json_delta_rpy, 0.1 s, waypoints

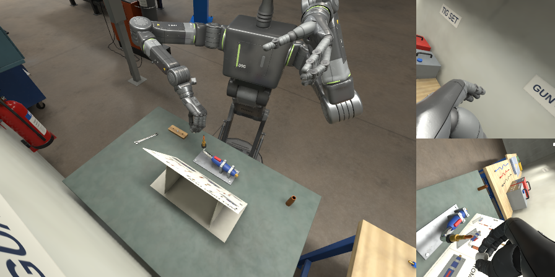R 429 -119 241, 43 -2 -90, 5 100 0, 10, tips 15 34 125, 21 58 125, 4 59 126, -13 52 121, -28 54 110. L 490 149 659, 76 -56 -31, -60 -80 -4, 96, tips 15 12 123, 21 -106 124, 4 -106 125, -13 -107 122, -28 -104 102. Base. Camera 916 159 878, -57 -25 -79, -42 91 1

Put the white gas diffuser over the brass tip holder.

{"right": {"position": {"x": -12.5, "y": 36.0, "z": -11.2}, "rotation": {"roll": 0.0, "pitch": 0.1, "yaw": 3.0}, "grip": 0.00, "thumb": {"thumb_x": 0.3, "thumb_y": 6.8, "thumb_z": -2.2}, "index": {"index_x": -0.3, "index_y": -2.7, "index_z": -0.8}, "middle": {"middle_x": -0.4, "middle_y": -3.0, "middle_z": -0.7}, "ring": {"ring_x": 0.0, "ring_y": -0.1, "ring_z": 0.0}, "little": {"little_x": 0.1, "little_y": 0.0, "little_z": 0.0}}, "left": {"thumb": {"thumb_x": 0.0, "thumb_y": -0.1, "thumb_z": 0.0}}, "base": {"forward": 0.1, "left": 0.1, "turn_left": 0.0}}
